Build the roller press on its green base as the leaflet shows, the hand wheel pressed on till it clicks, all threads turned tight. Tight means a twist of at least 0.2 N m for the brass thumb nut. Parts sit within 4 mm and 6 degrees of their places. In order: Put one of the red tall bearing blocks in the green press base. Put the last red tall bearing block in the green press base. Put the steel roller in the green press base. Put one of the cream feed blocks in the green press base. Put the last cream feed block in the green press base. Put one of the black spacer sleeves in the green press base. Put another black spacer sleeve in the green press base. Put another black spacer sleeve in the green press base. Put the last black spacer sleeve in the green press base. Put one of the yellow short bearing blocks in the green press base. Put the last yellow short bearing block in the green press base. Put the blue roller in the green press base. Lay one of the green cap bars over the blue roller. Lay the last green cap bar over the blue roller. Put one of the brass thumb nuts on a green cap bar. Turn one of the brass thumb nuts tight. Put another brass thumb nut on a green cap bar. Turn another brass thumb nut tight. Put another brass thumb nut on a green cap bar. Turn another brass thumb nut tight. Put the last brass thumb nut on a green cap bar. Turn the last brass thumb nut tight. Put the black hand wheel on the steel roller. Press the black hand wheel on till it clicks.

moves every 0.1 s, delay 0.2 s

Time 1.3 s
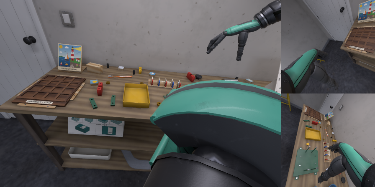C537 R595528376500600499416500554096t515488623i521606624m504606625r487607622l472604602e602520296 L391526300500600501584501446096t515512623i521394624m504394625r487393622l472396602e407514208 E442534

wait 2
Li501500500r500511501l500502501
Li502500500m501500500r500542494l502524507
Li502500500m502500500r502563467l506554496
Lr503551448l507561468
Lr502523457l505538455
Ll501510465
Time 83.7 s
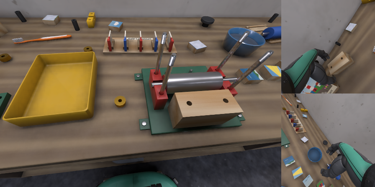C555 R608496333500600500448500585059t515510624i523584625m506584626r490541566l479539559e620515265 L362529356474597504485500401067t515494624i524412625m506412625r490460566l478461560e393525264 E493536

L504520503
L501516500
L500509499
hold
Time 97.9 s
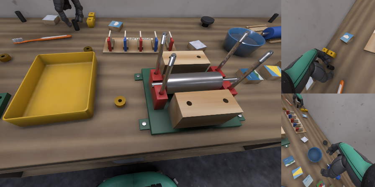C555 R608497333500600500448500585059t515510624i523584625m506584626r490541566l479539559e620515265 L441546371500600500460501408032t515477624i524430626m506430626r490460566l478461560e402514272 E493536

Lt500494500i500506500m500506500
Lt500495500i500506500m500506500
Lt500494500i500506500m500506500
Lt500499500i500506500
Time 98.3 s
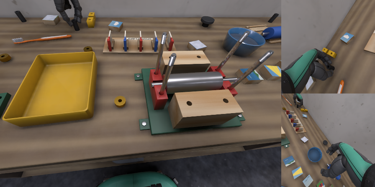C555 R608497333500600500448500585059t515510624i523584625m506584626r490541566l479539559e620515265 L441546371500600500460501408018t515470625i524438626m506438626r490460566l478461560e403514272 E493536

Li500507499m500501499
Lt500496499i500504500m500503499
Lt500490497i499501499m500504498r500500499l501500499
Lt501486497i499502499m500506498r500500497l501500497
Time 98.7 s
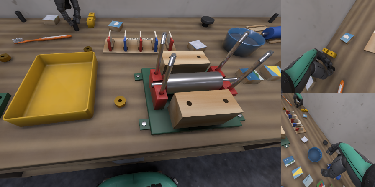C555 R608497333500600500448500585059t515510624i523584625m506584626r490541566l479539559e620515265 L441546371500600501460501408012t515470625i524445626m506442626r490460566l478461560e403514272 E493536

Li499502498
Lt501489497i499504498m500507497r500500497l501500497
Lt500490497r500500497l501500498
Ll501500498
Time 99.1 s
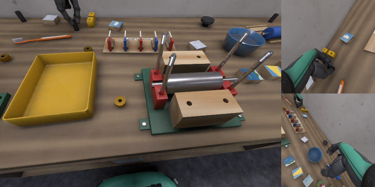C555 R608497333500600500448500585059t515510624i523584625m506584626r490541566l479539559e620515265 L441546371500600500460501408009t516467625i524445626m506441626r490460564l479461557e403514272 E493536

Lr500500497l500500498
hold
Li499503499r500499497l500499498
hold
hold
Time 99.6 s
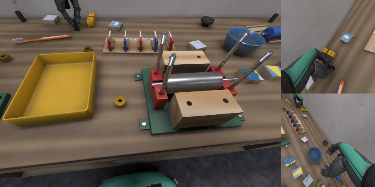C555 R608497333500600500448500585059t515510624i523584625m506584626r490541566l479539559e620515265 L441546371500600500460501408009t516467625i524445625m507441626r490460559l479460553e403514272 E493536

Lr500499499l500499499
L500498500
L500490500
L501479498r500499499
L505469493e502484498
L511463487
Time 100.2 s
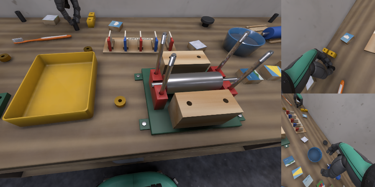C555 R608497333500600500448500585059t515510624i523584625m506584626r490541566l479539559e620515265 L441545371500600500460501408009t516467625i524445625m507441626r490459557l478459552e403513272 E493536

L519457477
L526455469
L529453466
L530453464t500488496m499508496r499499499l500500499e500477490
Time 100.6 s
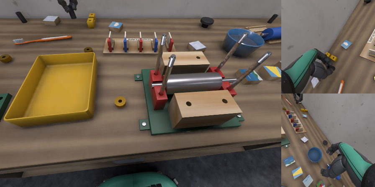C555 R608497333500600500448500585059t515510624i523584625m506584626r490541566l479539559e620515265 L445531366501600501460501408009t516467625i524445625m507441626r490458557l478459552e403507271 E493536

L532457462t500487496i499505499e501477490
L535462459m499509496e502479491
L538470456t500487496i499505498e502481491
L540478453
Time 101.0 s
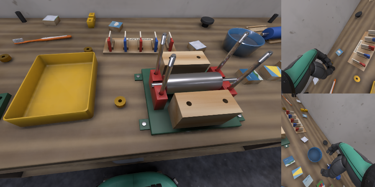C555 R608497333500600500448500585059t515510624i523584625m506584626r490541566l479539559e620515265 L457513351500600501460501408009t516467625i524445626m506441626r490457556l478459551e402498266 E493536

L541487451
L542493451500500499500
L542497451
L542498450e508485496
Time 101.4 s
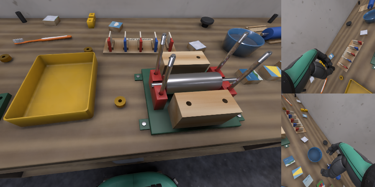C555 R608497333500600500448500585059t515510624i523584625m506584626r490541566l479539559e620515265 L474503332500600501460501408008t516467625i524445625m506442626r490457556l478459551e403491263 E493536

L542498450e512482497
L543499450e516481499
L543499450e520481500
L542500450e523480500
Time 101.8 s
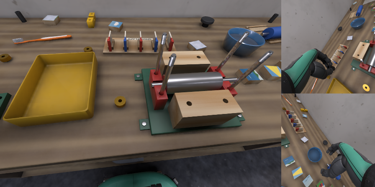C555 R608497333500600500448500585059t515510624i523584625m506584626r490541566l479539559e620515265 L491503312501600501460501408008t516467625i524445625m506442626r490457556l478459551e406486262 E493536

L539500453500501499500e524481499
L535500458e525486503
L523508472e518499510
L511514488e508506511
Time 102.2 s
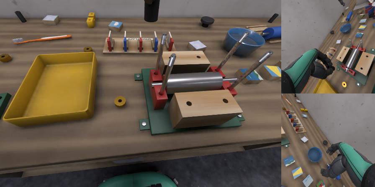C555 R608497333500600500448500585059t515510624i523584625m506584626r490541566l479539559e620515265 L508503292501600501460501409008t516467625i524445625m506442626r490457556l478459551e415477261 E493536

L503512498
Lt499490497i499503499m500507497
R500499499
hold
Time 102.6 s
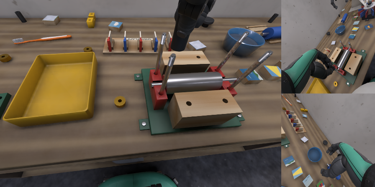C555 R608497333500600500448500585059t515510624i523584625m506584626r490541566l479539559e619515265 L514507284501600501459501409008t516467625i524445625m506442626r490457556l478459551e420477265 E493536

Lt499490497
L500502500502499502500
L502505500503499504500
L502508499503500504500
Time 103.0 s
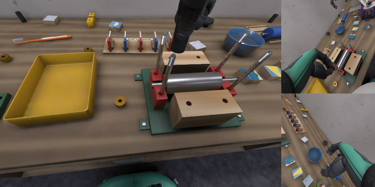C555 R608497333500600500448500585059t515510624i523584625m506584626r490541566l479539559e620515265 L514507284502600501459501409009t515467625i524445625m506441626r490457556l478459551e420478265 E493536

L501510499
L500511500
L500510500
L500510500t500488496
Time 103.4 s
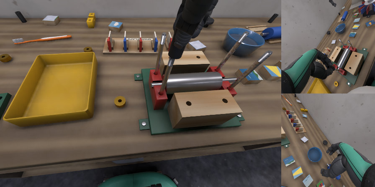C555 R608497333500600500448500585059t515510624i523584625m506584626r490541566l479539559e619515265 L515510284497600504460502409009t515467625i524445625m506441626r490457556l478459551e422477265 E493536

L500507500t500487496
Li499504499m500508497
L500500499
Li499505498
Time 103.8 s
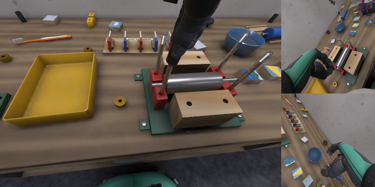C555 R608497333500600500448500585059t515510624i523584625m506584626r490541566l479539559e620515265 L515513284497600504459502409009t515467624i524445625m506441626r490457556l478459551e421478265 E493536

hold
L500499499500501500500t501487496m500509496
L499499499500511500500
L499500499500522500500
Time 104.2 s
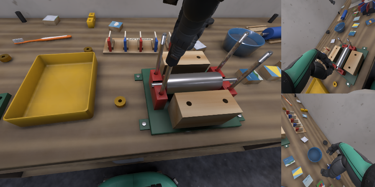C555 R608497333500600500448500585059t515510624i523584625m506584626r490541566l479539559e620515265 L515514284497600504460502409009t515467624i524445625m506441626r490457556l478459551e421478266 E493536

L498500499500534500500e479527509
L498500499499542500500
L498500499499546500500
L498500499499547499500
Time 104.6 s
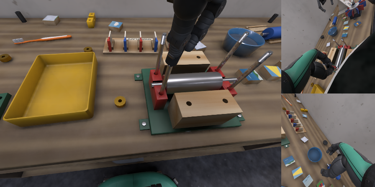C555 R608497333500600500448500585059t515510624i523584625m506584626r490541566l479539559e620515265 L515514284498600505436502423009t515467624i524445625m506441626r490457556l478459551e416484268 E493536

L498500499500547499500e500534516
L498500500500546500500
L499500500500540500500
L499500500500531500500
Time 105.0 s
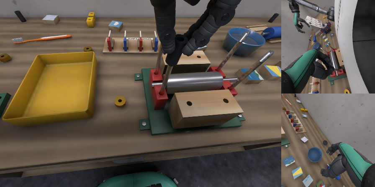C555 R608497333500600500448500585059t515510624i523584625m506584626r490541566l479539559e620515265 L514513284502600504402503479009t515467624i524445625m506441626r490457556l478459551e413499274 E493536

L500500499500518500500
L500500499500507500500
hold
hold
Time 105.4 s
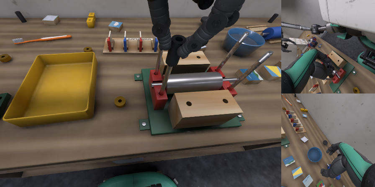C555 R608497333500600500448500585059t515510624i523584625m506584626r490541566l479539559e620515265 L514514284503600503403503523008t515467624i524445625m506441626r490457556l478459551e418507280 E493536

L498502499
L497504498
L498506498
L499507498
